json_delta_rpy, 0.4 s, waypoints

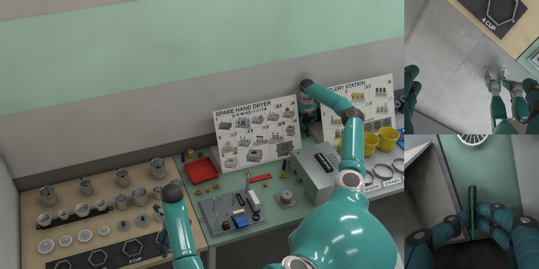R 431 -658 929, -16 -2 -99, 74 66 -13, 5, tips 0 -10 145, 12 12 146, -12 12 147. L 484 328 1085, 0 0 -100, 0 -100 0, 126, tips 0 75 145, 12 -74 147, -12 -74 147. Base. Camera -95 947 2346, 44 -59 -68, -81 -59 -1

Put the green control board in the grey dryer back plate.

{"right": {"position": {"x": -5.5, "y": 22.3, "z": 21.3}, "rotation": {"roll": 0.1, "pitch": 0.4, "yaw": -25.0}, "grip": 0.00, "thumb": {"thumb_x": 0.0, "thumb_y": 12.1, "thumb_z": -5.4}, "index": {"index_x": 0.0, "index_y": -8.5, "index_z": -3.5}, "middle": {"middle_x": 0.0, "middle_y": -11.8, "middle_z": -4.8}}, "left": {"position": {"x": 0.1, "y": 0.0, "z": -0.1}}}
